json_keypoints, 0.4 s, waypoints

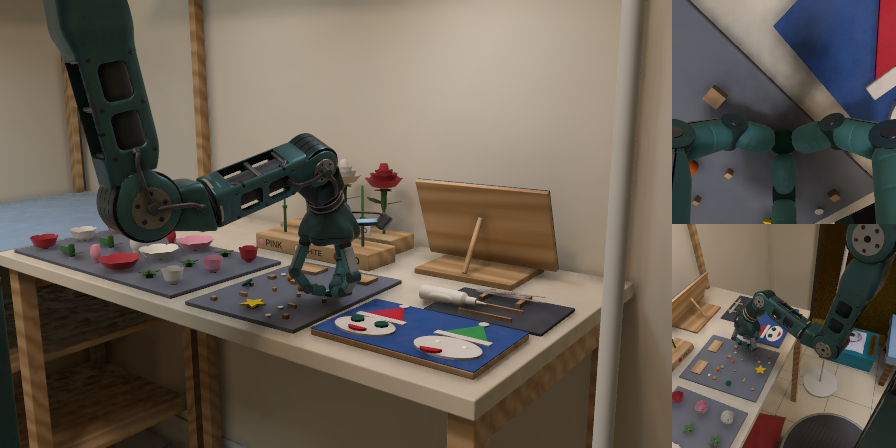R 452 20 25, 0 0 -100, -85 -52 0, 15, tips 0 -17 136, 14 8 136, -13 8 136. Base. Camera -219 -875 387, 59 78 -21, 79 -61 -2
{"arm": {"points": [451.8, 20.6, 144.5, 467.0, 29.4, 24.5, 436.9, 11.0, 24.5], "thumb": [0.0, -16.7, 136.0], "index": [13.6, 7.9, 136.4], "middle": [-13.4, 7.7, 136.2]}, "base": [0.0, 0.0, 0.000]}

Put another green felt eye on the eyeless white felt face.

{"arm": {"points": [453.7, -52.7, 193.1, 463.3, -47.7, 73.1, 444.6, -58.8, 73.1], "thumb": [0.0, -14.7, 134.9], "index": [10.6, 5.9, 134.4], "middle": [-10.4, 5.7, 134.2]}, "base": [0.5, 0.0, 0.000]}
